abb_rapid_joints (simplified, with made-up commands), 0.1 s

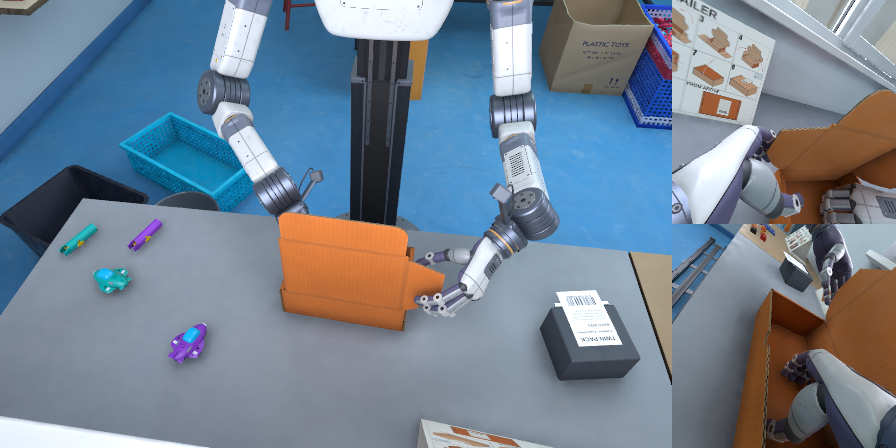R joints 18 22 -41 88 47 -55 -33, 481 -59 777, 1 0 -100, 45 89 0, 65, tips 15 7 125, 21 86 125, 4 86 125, -13 87 121, -27 89 109. L joints 10 13 -2 87 65 -59 16, 562 127 895, -5 -87 -49, -99 -2 14, 60, tips 15 -9 124, 21 -85 125, 4 -84 125, -13 -85 122, -27 -87 109. Torso joints 799. Base. Camera 1093 57 1608, -67 -11 -74, -14 99 -1
T_ROB_R: MoveAbsJ [17.8,21.9,-40.5,87.9,47.1,-55.5,-33.4], v10, fine, tool0;
T_ROB_R: g_MoveTo 64.7;
T_ROB_R: Set_thumb [14.7,6.7,124.6];
T_ROB_R: Set_index [20.6,86.3,125.2];
T_ROB_R: Set_middle [3.7,86.4,125.2];
T_ROB_R: Set_ring [-12.5,87.2,121.5];
T_ROB_R: Set_little [-27.4,88.7,109.4];
T_ROB_L: MoveAbsJ [9.9,13.0,-1.6,86.7,64.5,-59.2,15.6], v10, fine, tool0;
T_ROB_L: g_MoveTo 60.3;
T_ROB_L: Set_thumb [15.4,-9.2,124.4];
T_ROB_L: Set_index [20.9,-84.6,125.2];
T_ROB_L: Set_middle [3.9,-84.4,125.0];
T_ROB_L: Set_ring [-12.8,-85.2,121.7];
T_ROB_L: Set_little [-27.0,-86.7,109.5];
Set_torso [798.6];
Set_base [0.0,0.0,0.0];

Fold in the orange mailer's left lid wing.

T_ROB_R: MoveAbsJ [17.6,21.7,-40.7,86.6,47.7,-54.8,-34.4], v60, fine, tool0;
T_ROB_R: g_MoveTo 61.8;
T_ROB_R: Set_thumb [14.3,10.8,125.0];
T_ROB_R: Set_index [20.5,86.4,125.3];
T_ROB_R: Set_middle [4.1,88.0,126.0];
T_ROB_R: Set_ring [-12.5,87.3,121.5];
T_ROB_L: MoveAbsJ [10.3,12.5,-5.2,87.2,62.8,-56.6,18.5], v150, fine, tool0;
T_ROB_L: g_MoveTo 60.6;
T_ROB_L: Set_thumb [15.2,-9.5,124.4];
T_ROB_L: Set_index [20.8,-84.2,125.2];
T_ROB_L: Set_middle [3.9,-84.3,125.1];
T_ROB_L: Set_ring [-12.8,-85.4,121.7];
T_ROB_L: Set_little [-27.0,-85.9,109.5];
